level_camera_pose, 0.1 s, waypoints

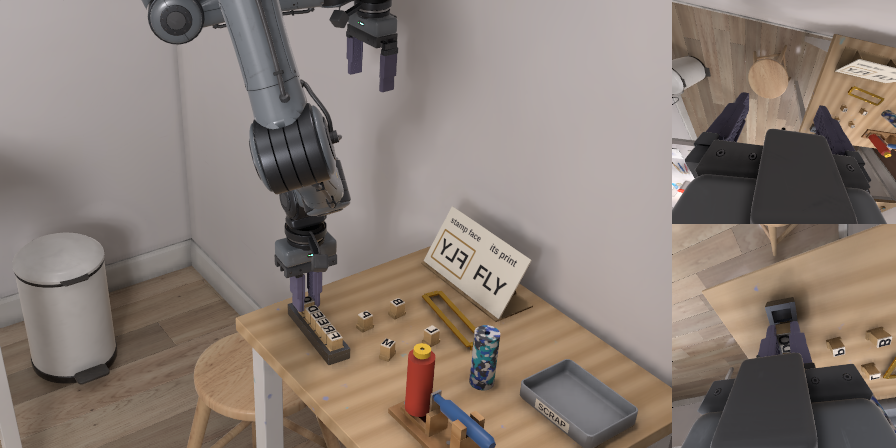R -40 942 1321, 0 100 0, 89 0 46, 19. L 74 668 1672, 0 100 0, 55 0 -83, 94. Base. Camera 1789, 1 51 86, 100 -1 0
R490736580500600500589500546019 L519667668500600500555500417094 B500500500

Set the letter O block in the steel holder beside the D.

R490737580500600500589500546012
